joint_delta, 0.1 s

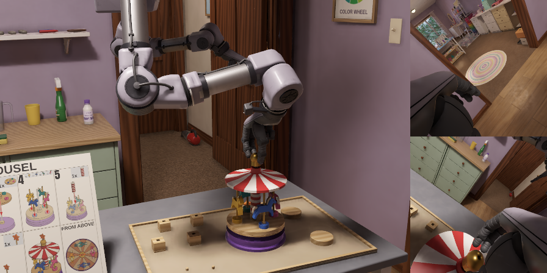R joints -6 24 111 63 -105 -89, 316 -283 235, 0 0 -100, -29 96 0, 38, tips 15 20 124, 23 73 125, 5 73 125, -11 40 66, -27 38 60. L joints -29 31 131 12 -59 25, 359 351 311, 7 0 -100, -100 -2 -7, 96, tips 15 12 123, 26 -105 124, 5 -106 125, -16 -106 122, -40 -102 103. Torso joints 736. Base. Camera 140 -1402 612, 4 96 -28, 100 -5 -2

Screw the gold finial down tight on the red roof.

R500503501503504505499t500500500i500499500m500500500r500500499l500500500 B500500500
